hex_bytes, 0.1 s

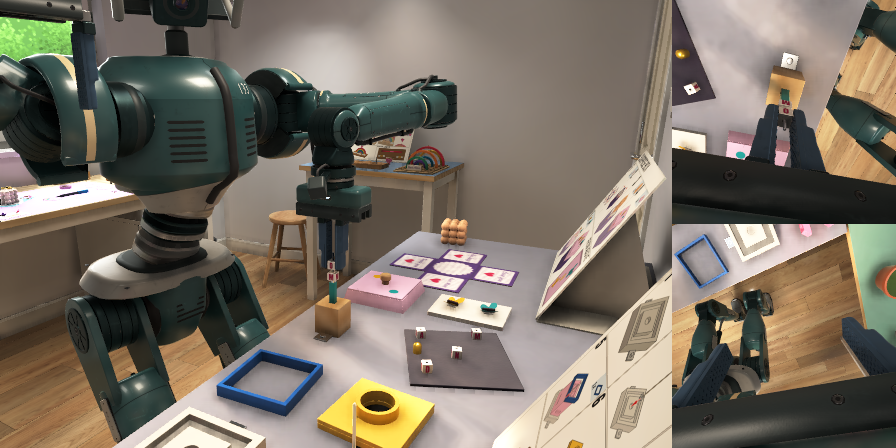R -296 4 476, 0 100 0, -62 0 -79, 110. L -3 256 743, 0 100 -1, -88 1 48, 14. Base. Camera 1199, 0 26 97, 100 0 0

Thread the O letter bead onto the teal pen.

8008008008008008000008037FE819800800800E9B800800800
